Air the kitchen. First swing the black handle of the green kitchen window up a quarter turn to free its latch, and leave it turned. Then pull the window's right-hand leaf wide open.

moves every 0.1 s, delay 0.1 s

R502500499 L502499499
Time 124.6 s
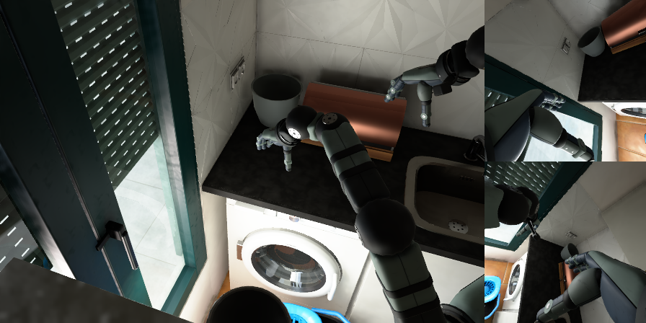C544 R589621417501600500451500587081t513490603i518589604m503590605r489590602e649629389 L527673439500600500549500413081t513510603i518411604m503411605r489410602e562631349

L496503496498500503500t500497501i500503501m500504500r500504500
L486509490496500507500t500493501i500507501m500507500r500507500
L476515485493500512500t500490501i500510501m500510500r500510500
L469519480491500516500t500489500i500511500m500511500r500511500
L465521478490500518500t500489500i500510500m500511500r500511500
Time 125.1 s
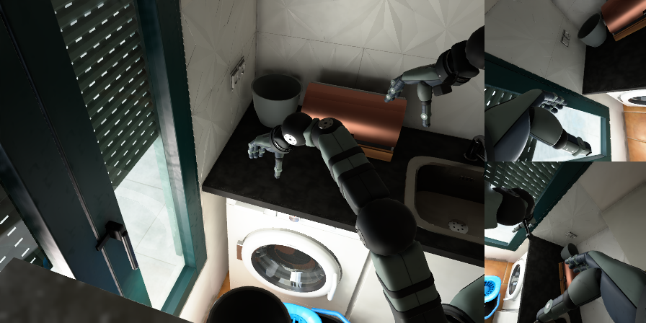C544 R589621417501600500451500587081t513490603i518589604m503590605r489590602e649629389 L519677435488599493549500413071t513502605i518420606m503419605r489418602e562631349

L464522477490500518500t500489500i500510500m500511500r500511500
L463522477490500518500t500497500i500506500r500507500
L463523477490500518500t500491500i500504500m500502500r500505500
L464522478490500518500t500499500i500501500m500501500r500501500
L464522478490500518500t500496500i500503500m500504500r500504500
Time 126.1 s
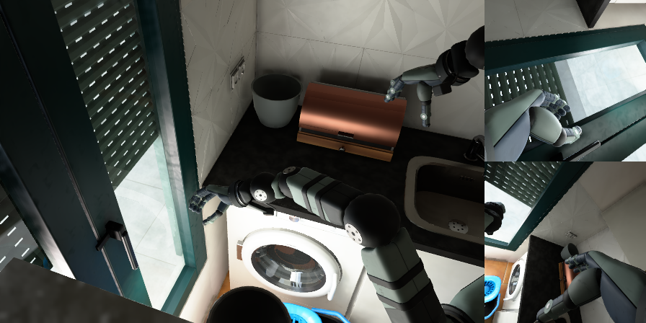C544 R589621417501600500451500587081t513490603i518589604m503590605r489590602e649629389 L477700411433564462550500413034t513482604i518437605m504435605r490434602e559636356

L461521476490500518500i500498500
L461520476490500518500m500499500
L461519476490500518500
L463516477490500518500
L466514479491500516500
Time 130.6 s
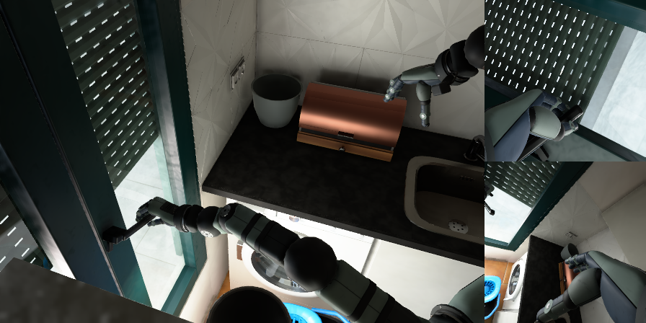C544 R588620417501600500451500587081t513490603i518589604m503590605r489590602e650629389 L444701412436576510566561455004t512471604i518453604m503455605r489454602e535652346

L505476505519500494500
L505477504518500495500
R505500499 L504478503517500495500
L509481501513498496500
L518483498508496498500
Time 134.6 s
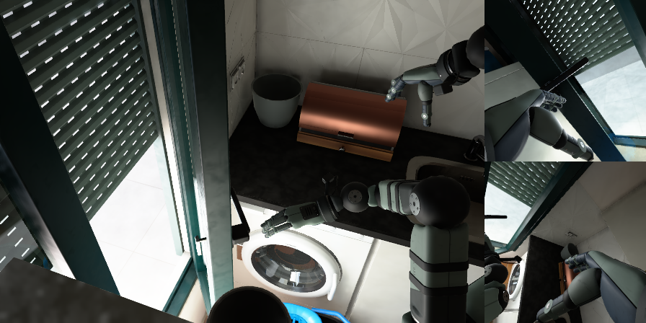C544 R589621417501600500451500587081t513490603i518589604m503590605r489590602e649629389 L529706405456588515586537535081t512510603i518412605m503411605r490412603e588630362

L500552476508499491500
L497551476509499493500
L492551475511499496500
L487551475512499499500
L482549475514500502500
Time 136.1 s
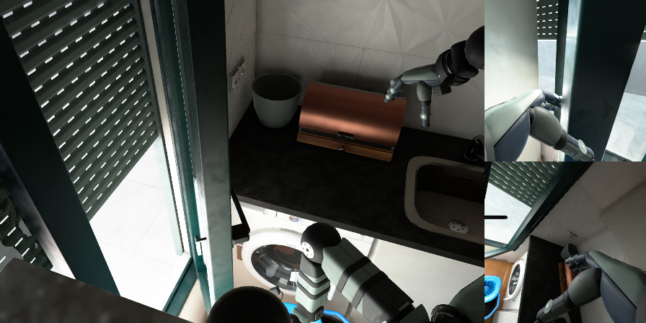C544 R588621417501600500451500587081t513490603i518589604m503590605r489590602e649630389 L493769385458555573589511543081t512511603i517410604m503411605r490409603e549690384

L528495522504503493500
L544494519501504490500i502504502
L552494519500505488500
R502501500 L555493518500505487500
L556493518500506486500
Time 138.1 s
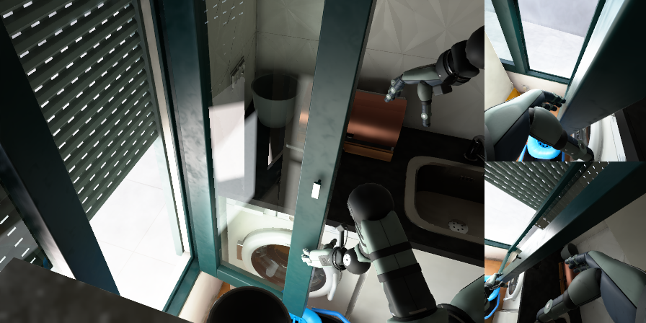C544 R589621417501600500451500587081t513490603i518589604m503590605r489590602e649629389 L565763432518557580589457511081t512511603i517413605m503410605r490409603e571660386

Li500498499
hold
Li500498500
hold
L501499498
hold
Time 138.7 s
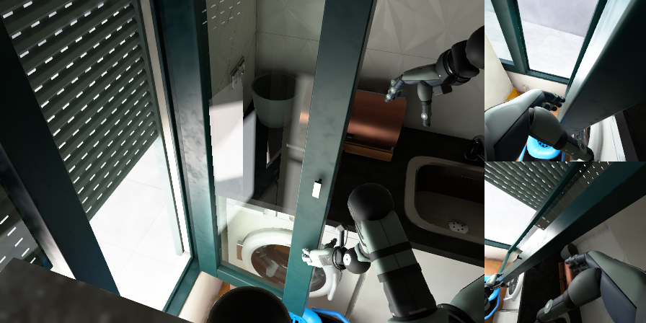C544 R589621417501600500451500587081t513490603i518589604m503590605r489590602e649629389 L565763432518557580589457511081t512511603i518411604m503410605r490409603e571660386

hold
L501499499
hold
L500499495
L497501485
L494503474
L492505464
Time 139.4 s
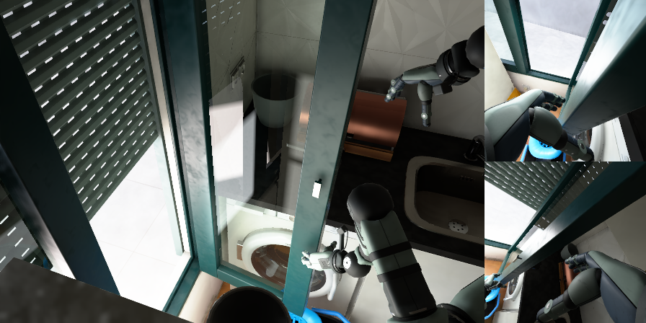C544 R589621417501600500451500587081t513490603i518589604m503590605r489590602e649629389 L564763428518557580589457511081t512511603i518411604m503410605r490409603e571660386

L492504461
L494503469
L496502480
L499501491
hold
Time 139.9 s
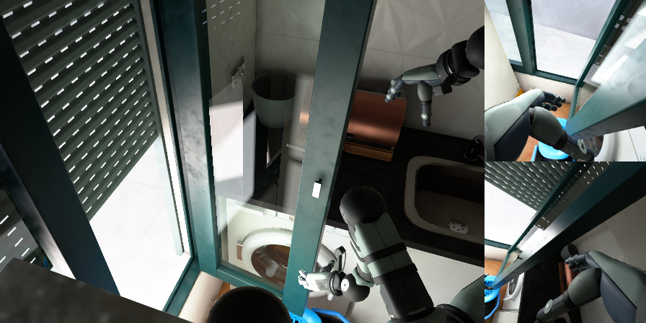C544 R589621417501600500451500587081t513490603i518589604m503590605r489590602e649629389 L560765413518557580589457511081t512511603i518411604m503410605r490409603e567662386

hold
hold
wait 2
L502499500
hold
hold
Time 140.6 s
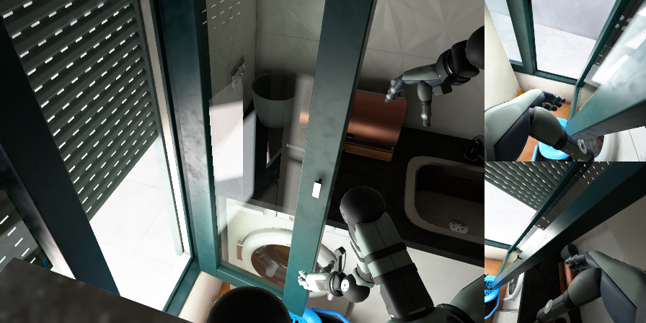C544 R589621417501600500451500587081t513490603i518589604m503590605r489590602e649629389 L561765413518557580589457511081t512511603i518411604m503410605r490409603e567662386

L502500499
hold
hold
L501499499
hold
hold
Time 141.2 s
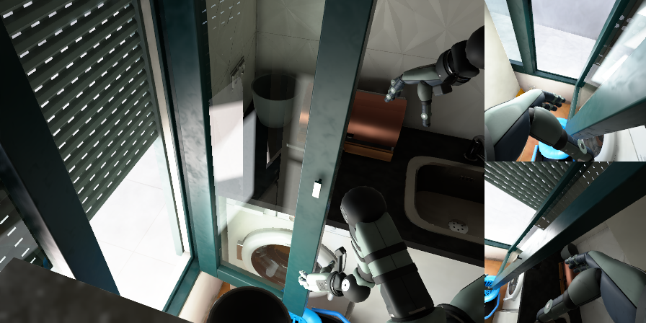C544 R589621417501600500451500587081t513490603i518589604m503590605r489590602e649629389 L561765413518557580589457511081t512511603i518411604m503410605r490409603e568662386

hold
hold
hold
hold
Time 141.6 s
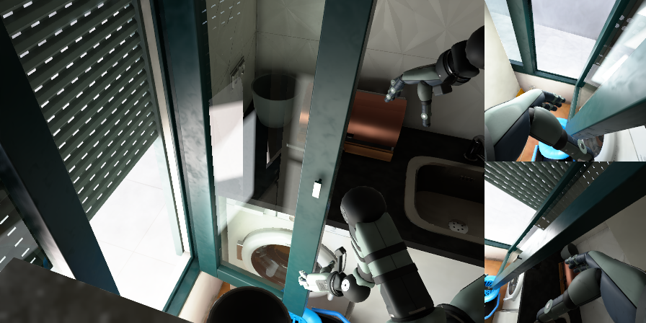C544 R589621417501600500451500587081t513490603i518589604m503590605r489590602e649629389 L561765413518557580589457511081t512511603i518411604m503410605r490409603e568662386

hold
hold
hold
hold
hold
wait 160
done
